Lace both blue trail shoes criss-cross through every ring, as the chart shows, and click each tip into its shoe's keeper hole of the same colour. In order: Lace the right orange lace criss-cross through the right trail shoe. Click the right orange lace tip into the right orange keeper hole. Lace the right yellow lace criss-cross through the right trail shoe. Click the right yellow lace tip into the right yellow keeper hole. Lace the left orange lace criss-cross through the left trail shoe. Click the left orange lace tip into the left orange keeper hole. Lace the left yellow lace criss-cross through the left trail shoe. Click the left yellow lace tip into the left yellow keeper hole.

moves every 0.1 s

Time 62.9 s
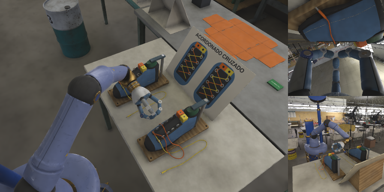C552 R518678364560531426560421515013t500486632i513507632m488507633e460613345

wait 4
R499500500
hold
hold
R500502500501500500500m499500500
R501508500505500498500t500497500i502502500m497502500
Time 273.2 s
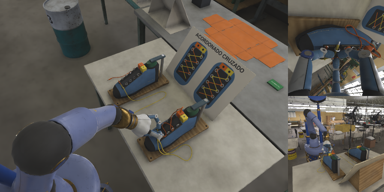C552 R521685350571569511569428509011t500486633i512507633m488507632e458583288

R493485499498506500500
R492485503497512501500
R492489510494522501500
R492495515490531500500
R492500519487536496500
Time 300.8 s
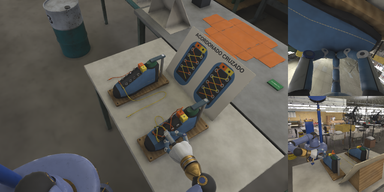C552 R531684346465531588407497464003t500489633i509506632m494504632e492671237

Rt500501500i499499500m500499500
Rt500504499i496497498m501499498
Rt500504498i495497497m502499497
Rt500504498i495497497m503498497
Rt500502499i496498498m502499499
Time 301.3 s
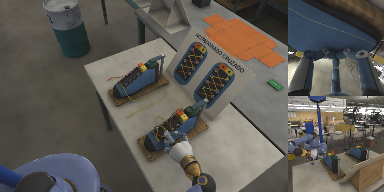C552 R531684346465531588407497464001t500491632i508505632m495503631e492671237

hold
Rt500503498i496497497m502498498
Ri495497497m503498498
Ri495496496m504498497
R501500499
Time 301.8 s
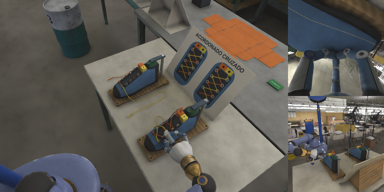C552 R531684346465531588407497464001t500491632i508505632m495503631e492671237

R504500495t500504498
R507498489
R509491482
R510482477t500503498i496497497m502499498
R510473474499501500500t500502498i497497498m501499499
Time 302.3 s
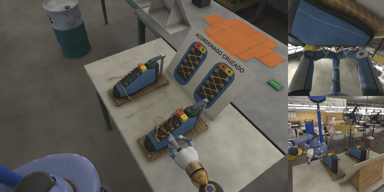C552 R535679338465531588407497464001t500491633i508505632m495503631e491668236

R509465473496502502500t500503498i496497497m502499499
R506455476490507505500m503498498
R503444480484513508500m502498498
R500436484479519510500m503498498
R499430486477523512500t500504497i495496496m504498497
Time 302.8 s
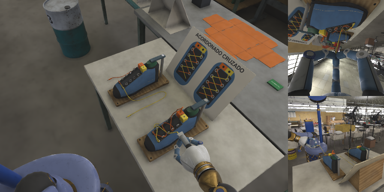C552 R538652327479550584403479489001t500491632i508505632m495503631e485643231

R498427488478526512500i494496495m504497497e469419508
R498428488481529510500t500505497i493495495m505497496e466425515
R499428488483531509500
R498428488485532508500
R498428489488533506500
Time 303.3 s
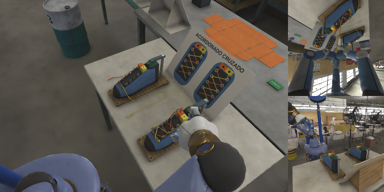C552 R537615320510574567418468548000t500491633i508505633m495503631e467604240

R498429488491534504500
R499433489494534502500
R499439490496531501500
R499453492498524500500
R500468494499517499500
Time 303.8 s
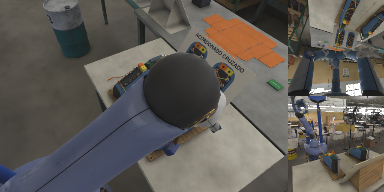C552 R537585315538580548455471584000t500491633i508505633m495503631e454585260

R502484497499509499500
Rt500504497i494496495m504498497
R501500500i495496496m503498498
hold
hold
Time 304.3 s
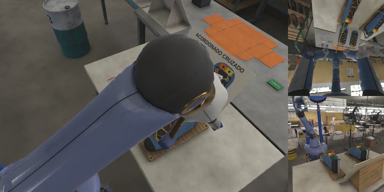C552 R537583314541580545459472587000t500491633i508505633m495503631e453584263

hold
hold
hold
hold
hold
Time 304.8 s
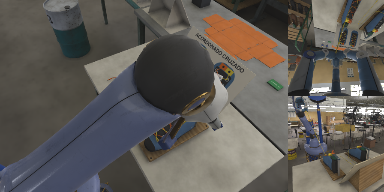C552 R537583314540580545459472587000t500491633i508505633m495503631e453584263

hold
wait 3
R505512504500502501500
R510527509499504503500
R516544515497505506500
R519554520496506507500i494495495m504498497
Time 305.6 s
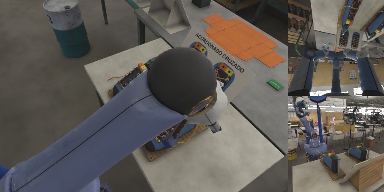C552 R541593317539582542464472589000t500491633i508505633m495503631e454585263

R522561523496508507500m505497496e517506504
R522563523496509507500t500505496i493495494
R523564523496509507500
R523564523495508507500
R522564523495508506500
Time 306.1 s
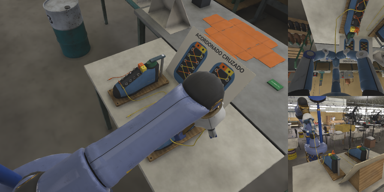C552 R553626329532590530481475595000t500491632i508505632m495503631e466589268

R522563523495509506500
R522564523495509506500e535523520
R522564522495509505500e535526521
R515566516495508504500
R505565508496507503500
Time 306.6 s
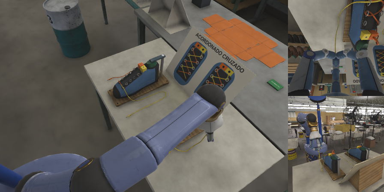C552 R563660339525595518498482598000t500491632i508505632m495503631e483601278

R492561496497505502500
R482556487499503501500
R474551479e492495480
R470548476e490494480
R469547475e490494483
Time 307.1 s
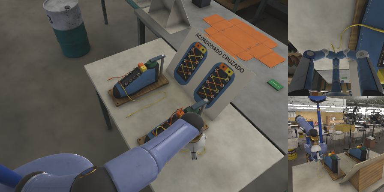C552 R554689332524596514503484599000t500491632i508505632m495503631e482601272

R470545476e492495487
R473537478e494496491
R475528482e494496494
R477519486e493495496
R479513487t500504497i494495495m504498497
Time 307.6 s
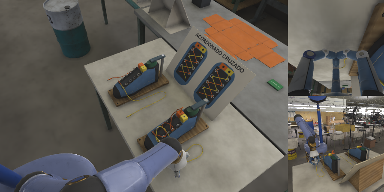C552 R540707322524596514503484599000t500491632i508505632m495503631e478598267

R480508488t500503498i495496496m503498498
R482507490
R489504493
hold
R500500500
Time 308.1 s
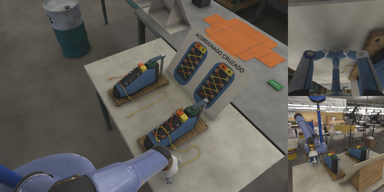C552 R533710318524596514503484599000t500491633i508504632m495503631e474595267

hold
Rt500503498i496497497m502499498
Rt500501499i499499499m501500499
Rt500499500i501500500m499500500
Rt500497500i503502500m496502500
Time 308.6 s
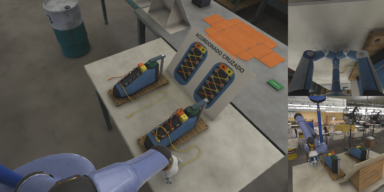C552 R533710318524596514503485599001t500490633i508505633m494503631e474595267

Rt500494500i505503500m493504501
hold
Rt500497500
hold
R500499500
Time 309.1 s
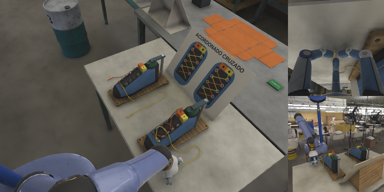C552 R533710318524596514503485599014t500484633i513507633m488507632e474595267

R500493500499499501500
R501488501498497502500
R503490503495490504500
R505496505492482506500
R507500507490476509500
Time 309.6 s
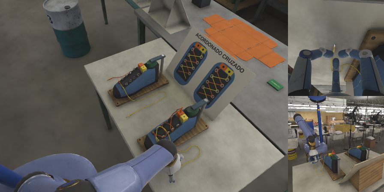C552 R534706319517598510490491599014t500484633i513507633m487507632e476598265

R507501507489473511500
R506502506491476510500
R504502506494481508500
R502501503496489505500
hold
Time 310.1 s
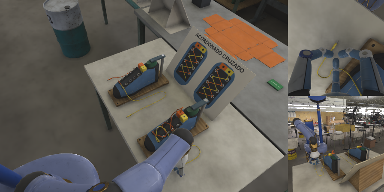C552 R536707322500600500455500589014t500484633i513507633m487507632e487608267

hold
hold
R501505498500505499500e501503497
R502510495500510499500e502504497
R502512494500510500500
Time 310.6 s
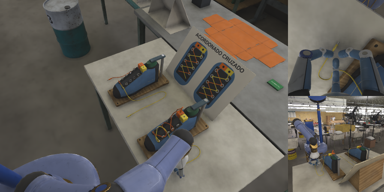C552 R537709320500600500460501592014t500484633i513507633m487507632e488609267

R501511496500507500500
R501508498
R500503499
hold
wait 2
R500501500
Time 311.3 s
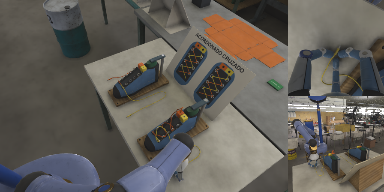C552 R537712319500600500466500594014t500484633i513507633m487507632e489610267

R500503500
R500504500
R500503500
R500500500
Rm499501501
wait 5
Rt500503500i498499500m502499500
